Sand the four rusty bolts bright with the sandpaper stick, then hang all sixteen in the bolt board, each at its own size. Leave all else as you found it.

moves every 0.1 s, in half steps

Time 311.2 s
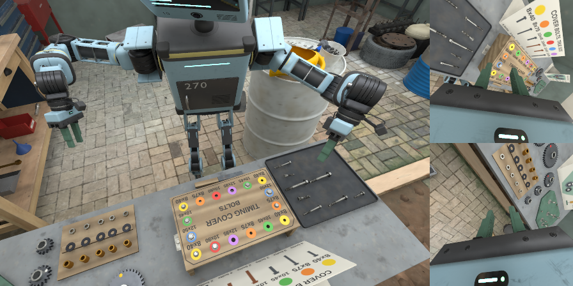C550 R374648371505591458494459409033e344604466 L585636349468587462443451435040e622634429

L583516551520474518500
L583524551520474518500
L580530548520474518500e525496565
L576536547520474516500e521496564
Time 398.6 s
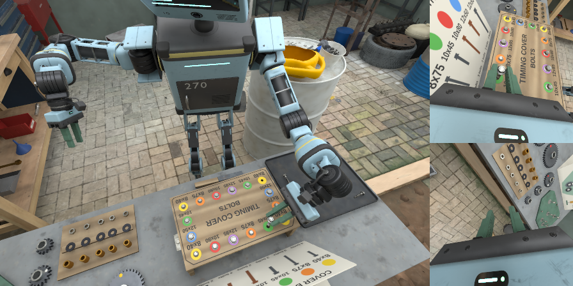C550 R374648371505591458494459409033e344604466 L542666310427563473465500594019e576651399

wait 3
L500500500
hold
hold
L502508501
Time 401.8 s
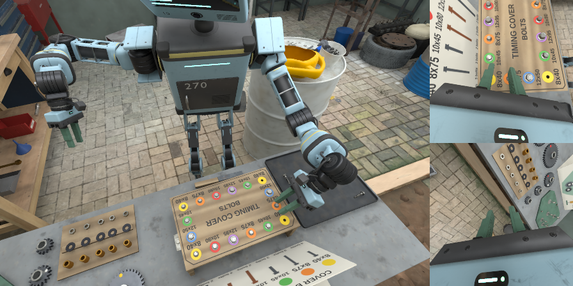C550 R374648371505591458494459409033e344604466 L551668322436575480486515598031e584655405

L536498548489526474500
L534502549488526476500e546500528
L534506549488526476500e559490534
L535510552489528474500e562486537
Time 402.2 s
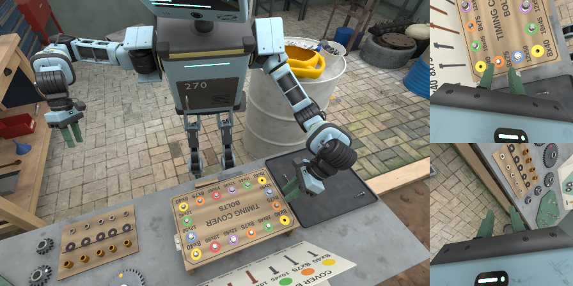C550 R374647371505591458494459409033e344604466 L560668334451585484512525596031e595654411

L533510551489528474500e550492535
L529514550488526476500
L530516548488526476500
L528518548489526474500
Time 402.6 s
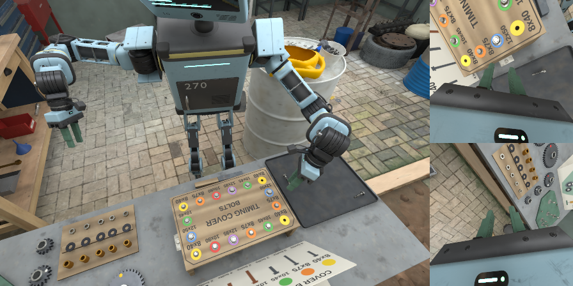C550 R374648370505591458494459409033e344604466 L566671343463592484533529590031e605654420

L528520548489526474500
L526522547488526476500
L523526548488526476500
L520528545489526474500
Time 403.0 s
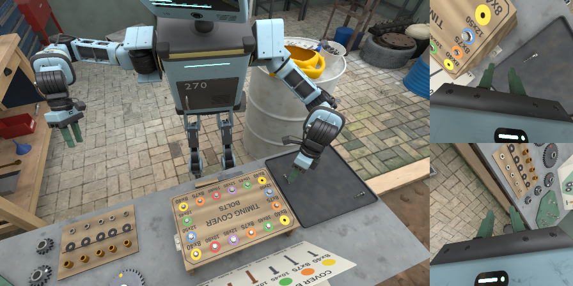C550 R374648371505591458494459409033e344604466 L572677355480596481558527577031e612653429

L518528545489526474500
L516530544488526476500
L514532544488526476500
L511536543489526474500
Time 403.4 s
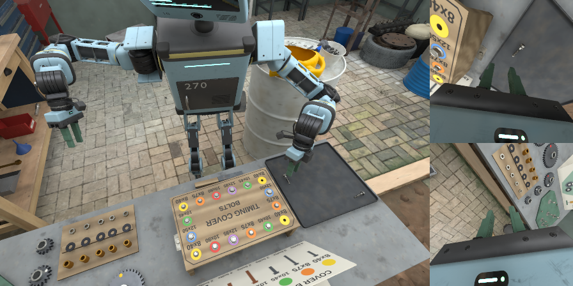C550 R374648371505591458494459409033e344604466 L575683363493597475574521564031e618652439

L507536540489524474500
L505538539486524475500
L502538536486526475500
L499536531488526476500
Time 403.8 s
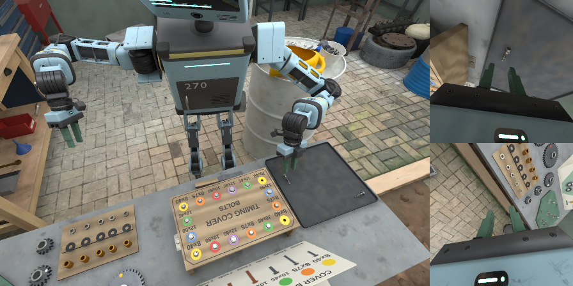C550 R374647371505591458494459409033e344604466 L576692372508593465589509544031e622651448

L497532524490522476500
L497522516492516483500
L499512510495510490500
L499506504497506495500
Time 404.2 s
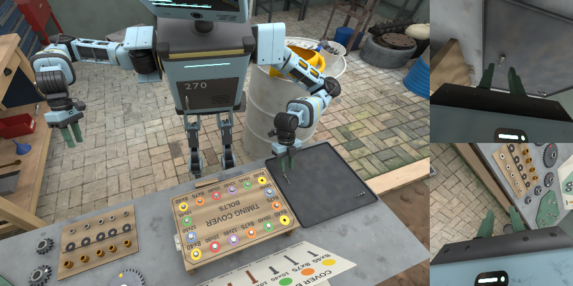C550 R374648371505591458494459409033e344604466 L576696376514590459594501534031e623651452

hold
L500500500
hold
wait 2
L501516496e493512504
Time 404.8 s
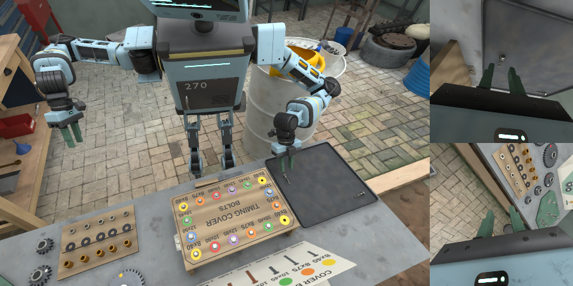C550 R374647371505591458494459409033e344604466 L576697375514590459594500533031e623651452

L502532492
L504540493
L504536493501502498500
L502530494
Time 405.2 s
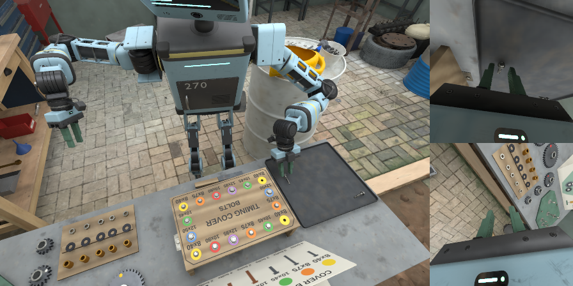C550 R374648371505591458494459409033e344604466 L576705374515590459594499533031e621654453

L502522494
L501514498
L500506500
hold
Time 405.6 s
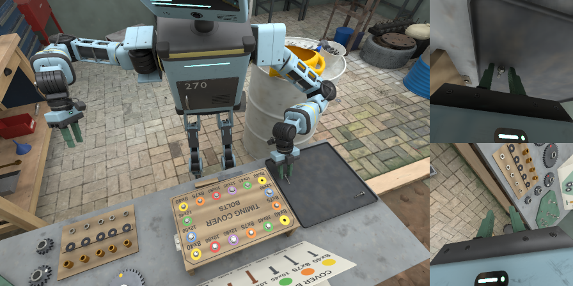C550 R374648371505591458494459409033e344604466 L576707373515590459594499533031e620655453

L500500500500500500469
hold
hold
hold
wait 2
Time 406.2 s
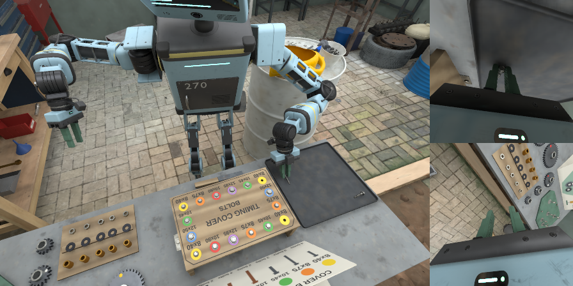C550 R374648371505591458494459409033e344604466 L576707373515590459594499533015e620655453

L500494500
L500486500499500502500
L498474499503496505500
L496464499509492511500
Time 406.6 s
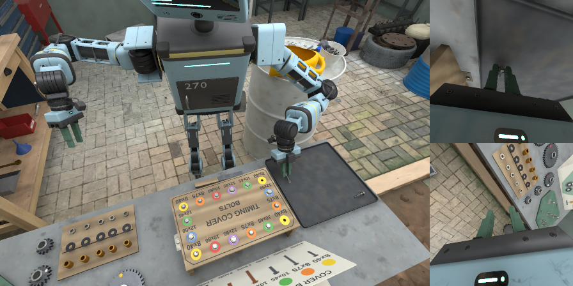C550 R374647371505591458494459409033e344604466 L576703373513591461594502535015e621654453

L494460498516486517500
L494460500519482520500
L490460499521482523500
L488458499520482525500
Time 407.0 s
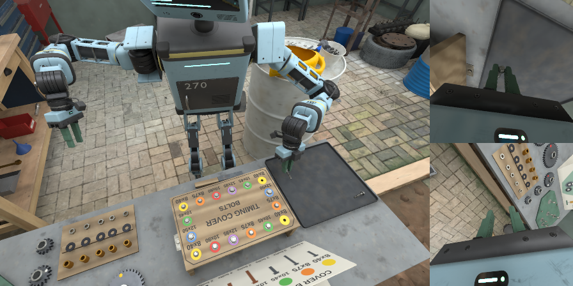C550 R374648371505591458494459409033e344604466 L574694373502597475588511547015e621652448

L485458496520482525500
L483458493520482525500
L483460493521482523500
L481460493521482523500
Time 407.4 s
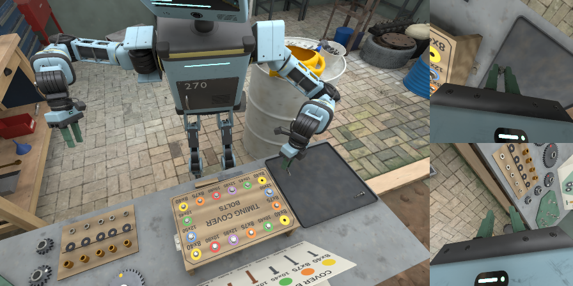C550 R374648371505591458494459409033e344604466 L571685372486598489578518560015e619652442

L478460489520482525500
L475460486522482525500e494486465
L475464486521482523500e500476465
L475464485521482523500e499478468
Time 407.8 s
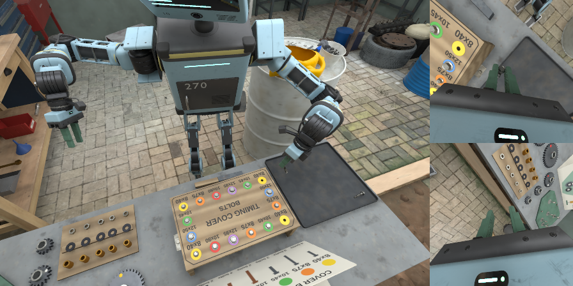C550 R374648370505591458494459409033e344604466 L566678370471596500567520572015e617649434

L472466483520482525500e490490470
L470466481520482525500e483498472
L468470480520482525500e485494473
L467472478521482523500e489488474
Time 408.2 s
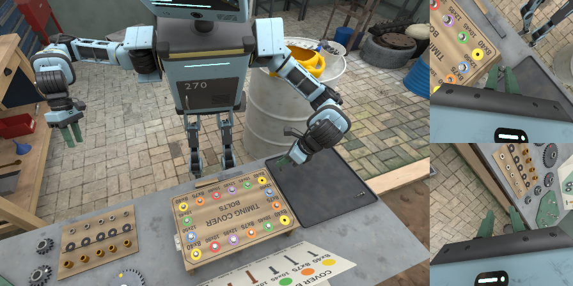C550 R374647371505591458494459409033e344604466 L559670365451587510551519584015e615648428

L467476476521482523500e485496473
L466478473520482525500
L464482473520480525500
L462484472519480522500
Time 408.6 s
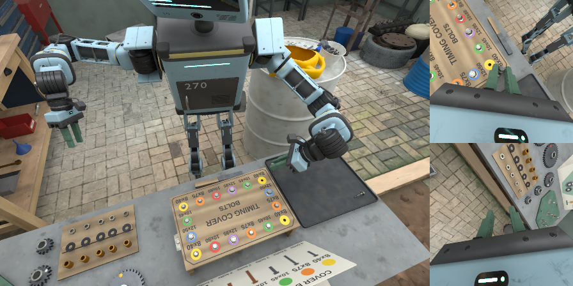C550 R374647370505591458494459409033e344604466 L551665360435575515536513593015e611648422

L462492472518482524500
L464500473520482525500
L471510479521482523500
L479518486517484522500
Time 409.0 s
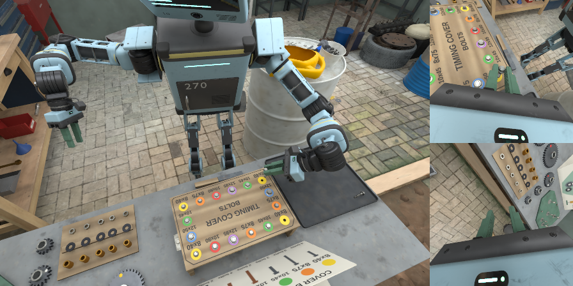C550 R374648370505591458494459409033e344604466 L544666354421560515522504598015e605652419

L488516492512488516500
L495510496509492511500
hold
L500502500
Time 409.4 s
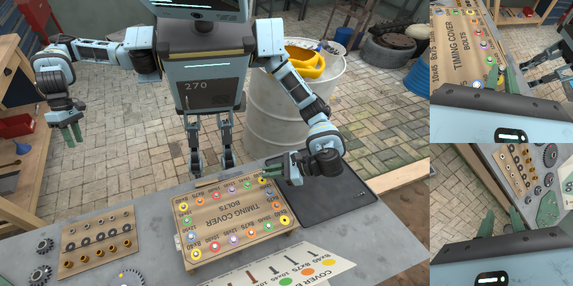C550 R374647371505591458494459409033e344604466 L543668354416553514517500599015e604655420

hold
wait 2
L502508501
L504516499501500502500
L502520499
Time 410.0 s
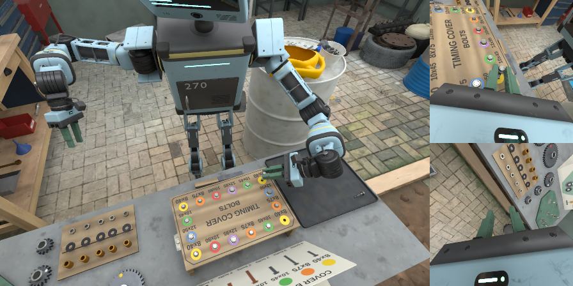C550 R374648371505591458494459409033e344604466 L543669353416553514517500599015e603655420

L500520500
L500526500
L500532500
L500528500
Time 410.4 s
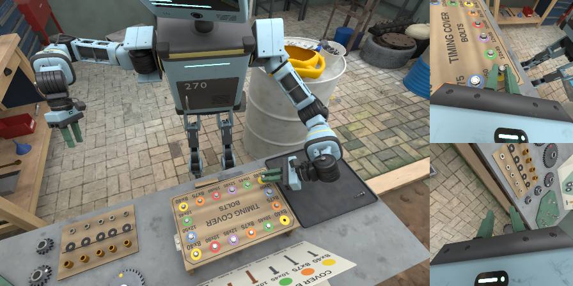C550 R374648371505591458494459409033e344604466 L543676353416552515517499599015e602657421

L500520500
L500512500
hold
hold
hold
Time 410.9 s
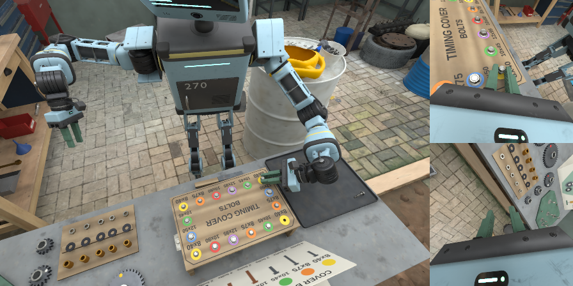C550 R374648371505591458494459409033e344604466 L543678353416552515517500599015e602658421

L500500500500500500512
hold
hold
hold
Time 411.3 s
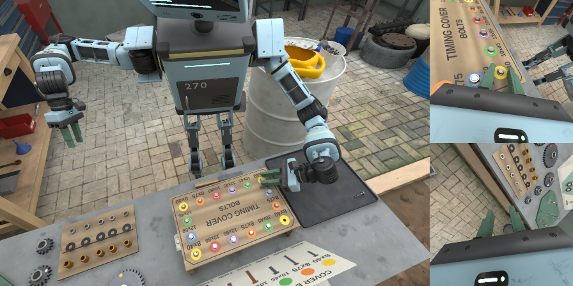C550 R374648371505591458494459409033e344604466 L543678353416552515517500599027e602658421

L500492500
L502480501
L507460498
L512438495
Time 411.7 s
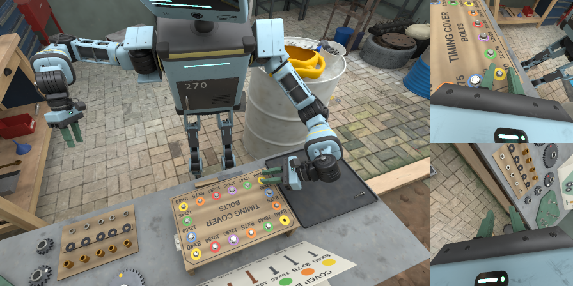C550 R374648371505591458494459409033e344604466 L544673353416552515517500599027e603657421

L518428495
L521430498
L520444497
L511462497
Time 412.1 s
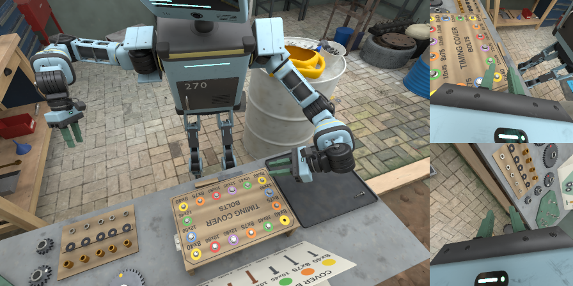C550 R374647371505591458494459409033e344604466 L548659353416552515517500599027e606651419

L505480497
hold
hold
hold
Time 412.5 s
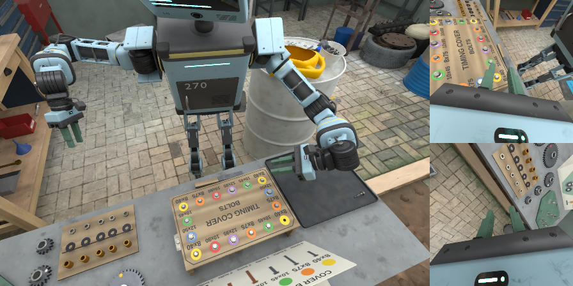C550 R374648371505591458494459409033e344604466 L549656352416552515517500599027e606650418

B500502496
B499509483
B499517467
B499524453
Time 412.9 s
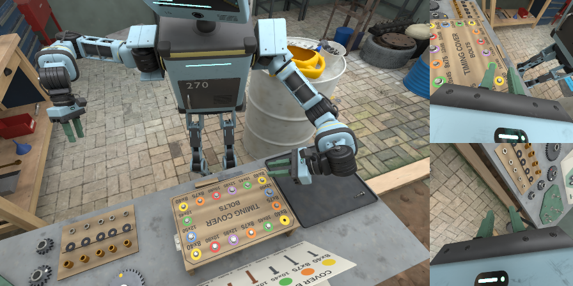C550 R371648379502591458487459410033e348604474 L545656349417552520524500597027e607650413

B499528447
B499528447
B499524454
B499517467
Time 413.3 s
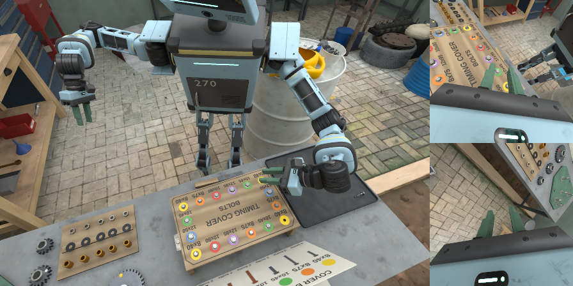C550 R371647399496591458474458413033e361604497 L538656344421552532538500593027e608650397

B499508484
hold
hold
hold
